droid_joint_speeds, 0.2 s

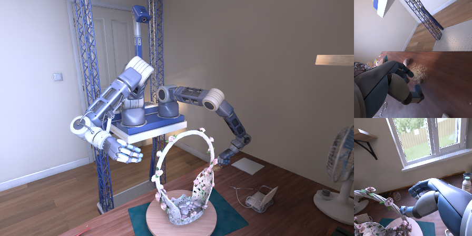R joints 15 56 -48 97 -66 -92 122, 721 -388 363, 38 82 -42, 91 -42 0, 36, tips 13 15 105, 20 63 105, 5 64 105, -9 34 56. L joints 3 83 -35 83 -115 -78 -4, 599 257 19, -3 -6 -100, 41 91 -6, 15, tips 14 -20 90, 14 -59 92, 5 -37 62, -8 -34 56. Torso joints 643. Camera 1270 -669 678, -74 61 -30, 64 77 0

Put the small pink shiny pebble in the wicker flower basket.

[0.00, 0.00, 0.00, 0.00, 0.00, 0.00, 0.00, 0.55, 0.000, 0.000, 0.000, 0.000, 0.000, 0.000, 0.000, 0.000, 0.000, 0.000, 0.000, 0.000, 0.09, 0.11, 0.10, 0.00, 0.19, 0.11, 0.03, 0.82, 0.000, 0.000, 0.000, 0.000, 0.000, 0.000, 0.000, 0.000, 0.000, 0.000, 0.000, 0.000, 0.000]
